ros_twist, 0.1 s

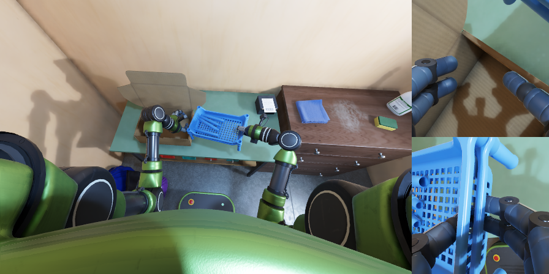R 461 -152 1005, 51 30 -81, -8 -92 -39, 1, tips 0 -11 145, 12 7 145, -12 7 146. L 543 160 936, 67 -24 -70, -70 -50 -51, 44, tips 0 31 145, 12 -30 147, -12 -30 146. Base. Camera 94 4 1661, 44 3 -90, 7 -100 0

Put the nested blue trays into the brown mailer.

right_twist: {linear: {x: 0.000, y: 0.000, z: 0.000}, angular: {x: 0.00, y: 0.00, z: 0.00}}
right_gripper: {position: 0.000}
right_thumb: {thumb_x: 0.000, thumb_y: 0.000, thumb_z: 0.000}
right_index: {index_x: 0.000, index_y: 0.000, index_z: 0.000}
right_middle: {middle_x: 0.000, middle_y: 0.000, middle_z: 0.000}
left_twist: {linear: {x: 0.000, y: 0.000, z: 0.000}, angular: {x: 0.00, y: 0.00, z: 0.00}}
left_gripper: {position: 0.044}
left_thumb: {thumb_x: 0.000, thumb_y: 0.000, thumb_z: 0.000}
left_index: {index_x: 0.000, index_y: 0.000, index_z: 0.000}
left_middle: {middle_x: 0.000, middle_y: 0.000, middle_z: 0.000}
cmd_vel: {linear: {x: -0.011, y: 0.011}, angular: {z: 0.11}}
